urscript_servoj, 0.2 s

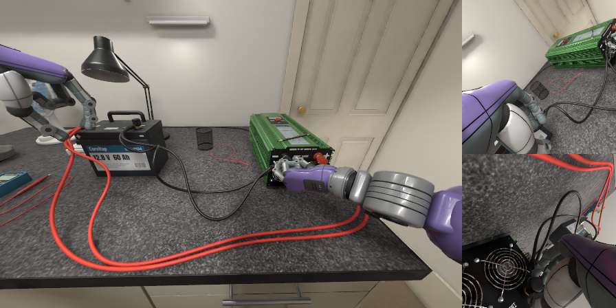R joints 96 72 -67 129 33 -25 -59, 576 -167 118, 100 3 1, -2 92 -40, 22, tips 14 28 124, 24 65 125, 6 65 125, -10 43 55. L joints 144 76 -67 116 96 -83 18, 456 272 263, 20 0 -98, -89 42 -18, 24, tips 15 -28 124, 24 -66 125, 6 -67 126, -10 -40 66. Torso joints 343. Base. Head 0 29. Camera 201 0 350, 88 0 -48, 0 -100 0
servoj([1.6725, 1.2584, -1.1771, 2.2520, 0.5775, -0.4348, -1.0233]) # right
rq_move(197) # right
set_thumb([0.014, 0.028, 0.124]) # right
set_index([0.024, 0.065, 0.125]) # right
set_middle([0.006, 0.065, 0.125]) # right
set_ring([-0.010, 0.043, 0.055]) # right
servoj([2.5189, 1.3255, -1.1612, 2.0328, 1.6827, -1.4552, 0.3223]) # left
rq_move(192) # left
set_thumb([0.015, -0.028, 0.124]) # left
set_index([0.024, -0.066, 0.125]) # left
set_middle([0.006, -0.067, 0.126]) # left
set_ring([-0.010, -0.040, 0.066]) # left
set_torso([0.343])
set_base([0.000, 0.000, 0.0000])
set_head([-0.0004, 0.4980])

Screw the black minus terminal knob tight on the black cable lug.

servoj([1.8492, 1.1741, -1.2571, 2.2804, 0.7582, -0.8061, -1.4193]) # right
rq_move(196) # right
set_index([0.024, 0.064, 0.125]) # right
set_ring([-0.010, 0.043, 0.056]) # right
servoj([2.5172, 1.3269, -1.1619, 2.0327, 1.6828, -1.4531, 0.3209]) # left
set_thumb([0.016, -0.028, 0.124]) # left
set_middle([0.007, -0.067, 0.125]) # left
set_ring([-0.010, -0.040, 0.065]) # left
set_base([0.000, 0.000, -0.0001])
